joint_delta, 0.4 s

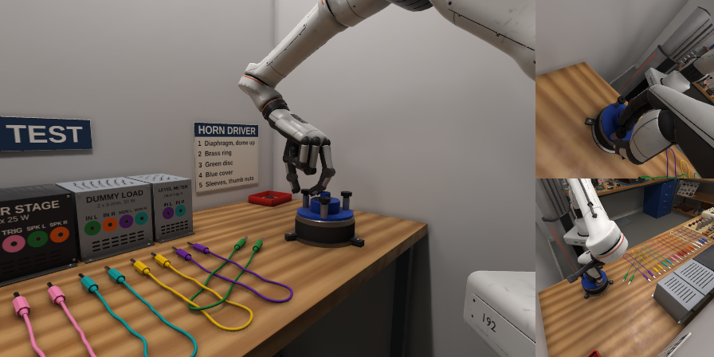R joints 51 43 68 -59 131 112, 357 -469 914, 1 1 -100, -86 51 0, 30, tips 21 40 177, 33 92 178, 8 91 177, -14 60 85, -31 57 77. Torso joints 465. Base. Camera 422 260 1038, 4 -99 -14, -100 -4 0

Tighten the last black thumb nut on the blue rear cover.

R432352740471147356502t500500500i500501501m501502501r500498508l501499506 B500500500
